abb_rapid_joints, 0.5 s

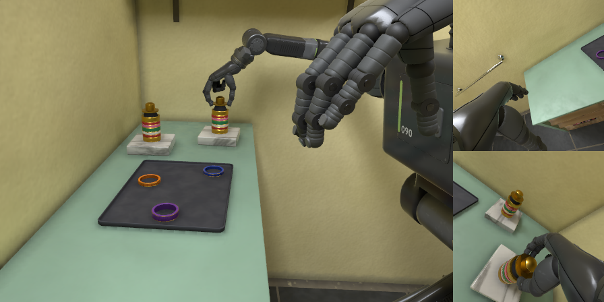R joints 85 100 -69 104 81 -62 22, 423 -561 915, 0 0 -100, 97 -26 0, 44, tips 15 17 124, 24 75 125, 6 76 125, -10 40 62, -21 40 55. L joints 9 116 34 122 106 -75 45, 395 300 1093, 0 0 -100, -100 0 0, 96, tips 15 12 123, 21 -106 124, 4 -106 125, -13 -107 122, -28 -104 102. Torso joints 187. Base. Camera 562 578 1179, -13 -92 -36, -99 13 2
T_ROB_R: MoveAbsJ [85.1,100.3,-69.0,103.7,81.1,-61.8,21.6], vmax, fine, tool0;
T_ROB_R: g_MoveTo 44.4;
T_ROB_R: Set_thumb [14.6,16.6,124.0];
T_ROB_R: Set_index [24.1,75.5,125.2];
T_ROB_R: Set_middle [6.1,76.5,125.3];
T_ROB_R: Set_ring [-9.8,40.4,61.7];
T_ROB_R: Set_little [-20.8,39.8,55.4];
T_ROB_L: MoveAbsJ [9.3,116.4,34.4,121.8,105.5,-74.8,45.4], vmax, fine, tool0;
T_ROB_L: g_MoveTo 96.0;
T_ROB_L: Set_thumb [15.1,12.0,123.1];
T_ROB_L: Set_index [21.1,-105.6,124.2];
T_ROB_L: Set_middle [4.0,-106.2,125.3];
T_ROB_L: Set_ring [-12.6,-106.9,121.5];
T_ROB_L: Set_little [-28.1,-104.4,102.2];
Set_torso [187.1];
Set_base [0.0,0.0,0.0];

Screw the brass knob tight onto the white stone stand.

T_ROB_R: MoveAbsJ [82.0,86.0,-62.7,106.8,53.9,-101.7,89.0], vmax, fine, tool0;
T_ROB_R: g_MoveTo 29.4;
T_ROB_R: Set_thumb [16.3,30.1,122.1];
T_ROB_R: Set_index [23.5,68.4,123.6];
T_ROB_R: Set_middle [5.7,66.7,123.2];
T_ROB_R: Set_ring [-9.8,40.4,57.8];
T_ROB_R: Set_little [-21.2,41.1,51.3];
